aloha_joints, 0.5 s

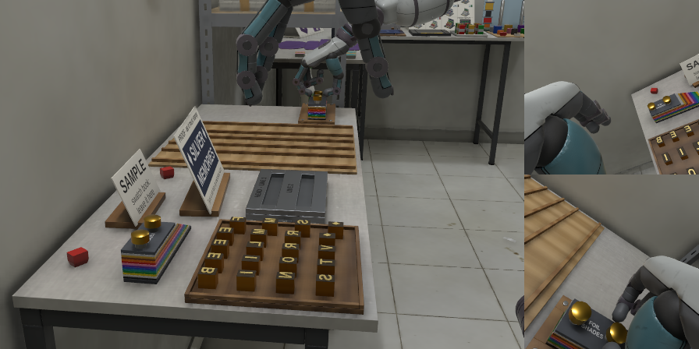R joints 94 89 -85 112 61 -41 35, 636 -527 64, 1 0 -100, 100 1 1, 15, tips 23 32 133, 26 82 135, 9 54 80. L joints 61 95 -24 127 72 -70 50, 580 469 291, 0 0 -100, -98 -20 0, 119, tips 22 14 152, 30 -130 154, 6 -130 154. Torso joints 443. Base. Camera 545 1114 415, 14 -93 -34, -99 -15 0
[1.058, 1.660, -0.418, 2.215, 1.260, -1.225, 0.872, 1.00, 0.022, 0.014, 0.152, 0.030, -0.130, 0.154, 0.006, -0.130, 0.154, 1.642, 1.547, -1.477, 1.946, 1.073, -0.709, 0.616, 0.13, 0.023, 0.032, 0.133, 0.026, 0.082, 0.135, 0.009, 0.054, 0.080, 0.443, 0.000, 0.000, 0.000]

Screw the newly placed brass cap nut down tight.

[1.058, 1.659, -0.417, 2.215, 1.259, -1.227, 0.872, 1.00, 0.022, 0.014, 0.152, 0.030, -0.130, 0.154, 0.006, -0.130, 0.154, 1.625, 1.517, -1.435, 1.778, 1.762, -0.682, -0.442, 0.08, 0.024, 0.035, 0.133, 0.027, 0.077, 0.135, 0.009, 0.055, 0.093, 0.443, 0.000, 0.000, 0.000]
